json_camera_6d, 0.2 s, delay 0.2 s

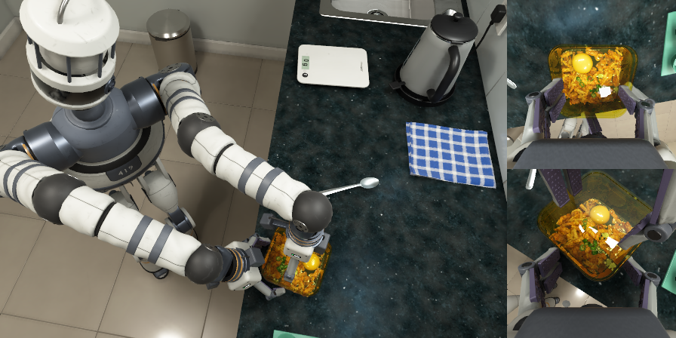R 37 221 837, 54 24 80, 35 80 -48, 100. L 94 188 812, 0 51 86, -38 80 -47, 90. Camera 1766, 0 -51 -86
{"right": {"position": [0.037, 0.221, 0.837], "rotation": [0.762, -0.543, -0.353, 0.352, 0.804, -0.479], "gripper": 0.100}, "left": {"position": [0.094, 0.188, 0.812], "rotation": [0.927, 0.325, -0.188, -0.376, 0.796, -0.474], "gripper": 0.090}}

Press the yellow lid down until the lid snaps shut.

{"right": {"position": [0.038, 0.221, 0.837], "rotation": [0.762, -0.543, -0.353, 0.352, 0.805, -0.478], "gripper": 0.100}, "left": {"position": [0.095, 0.187, 0.814], "rotation": [0.927, 0.326, -0.186, -0.375, 0.794, -0.478], "gripper": 0.090}}
